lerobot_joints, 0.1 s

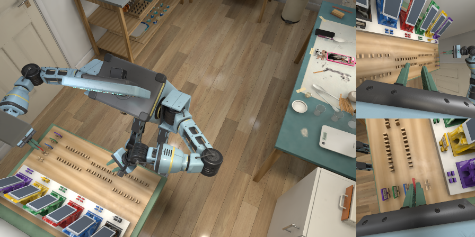R joints 134 71 -108 94 119 -78 -71, 497 -382 109, 2 43 -90, 100 0 2, 4. L joints 134 59 -85 130 99 -53 64, 441 110 248, 33 -64 -69, -29 -77 57, 30. Torso joints 397. Base. Camera 689 594 1417, -46 -24 -86, -44 90 -1
{"right_j1.pos": 134.3, "right_j2.pos": 70.9, "right_j3.pos": -108.1, "right_j4.pos": 93.8, "right_j5.pos": 118.7, "right_j6.pos": -77.6, "right_j7.pos": -71.5, "right_grip.pos": 4, "left_j1.pos": 133.6, "left_j2.pos": 59.1, "left_j3.pos": -85.2, "left_j4.pos": 129.7, "left_j5.pos": 99.5, "left_j6.pos": -53.4, "left_j7.pos": 64.5, "left_grip.pos": 28, "t1.pos": 397.0, "forward.pos": 0.0, "left.pos": 0.0, "turn_left.pos": 0.0}

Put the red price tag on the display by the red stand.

{"right_j1.pos": 136.4, "right_j2.pos": 67.3, "right_j3.pos": -108.1, "right_j4.pos": 96.3, "right_j5.pos": 119.0, "right_j6.pos": -75.1, "right_j7.pos": -66.5, "right_grip.pos": 0, "left_j1.pos": 133.9, "left_j2.pos": 59.1, "left_j3.pos": -85.0, "left_j4.pos": 129.6, "left_j5.pos": 99.8, "left_j6.pos": -53.6, "left_j7.pos": 64.5, "left_grip.pos": 28, "t1.pos": 395.3, "forward.pos": 0.0, "left.pos": 0.0, "turn_left.pos": 0.0}
